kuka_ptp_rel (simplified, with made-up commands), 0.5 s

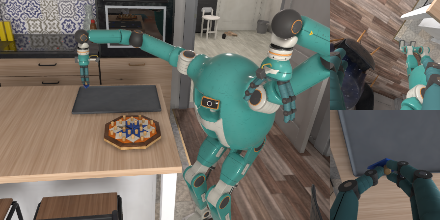R joints 106 95 -77 65 105 -94 -67, 517 -558 83, 3 5 -100, 45 89 5, 3, tips 0 -10 146, 12 10 147, -12 10 147. L joints 46 141 -2 88 140 -109 100, 336 425 321, 0 0 -100, 0 -100 0, 126, tips 0 75 145, 12 -74 147, -12 -74 147. Torso joints 396. Base. Camera 1018 845 702, -52 -70 -48, -81 58 3

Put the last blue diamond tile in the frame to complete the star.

R: PTP_REL {A1 4.30, A2 -1.63, A3 -0.89, A4 18.39, A5 1.66, A6 1.40, A7 3.75}
R: GRIP(0.0)
L: PTP_REL {A1 0.04, A2 0.03, A3 0.01, A4 -0.04, A5 0.01, A6 -0.05, A7 -0.01}
